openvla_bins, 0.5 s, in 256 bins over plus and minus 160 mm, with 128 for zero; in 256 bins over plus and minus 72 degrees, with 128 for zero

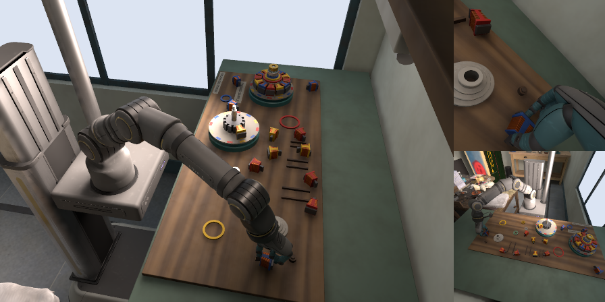R 97 246 782, -24 64 72, 92 39 -3, 17, tips 13 18 104, 13 59 105, 5 36 58. Base. Camera 765, 0 -72 -69

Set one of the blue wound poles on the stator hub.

128 62 141 125 144 141 6 128 128 128 128 128 128 128 128 126 128 128 128
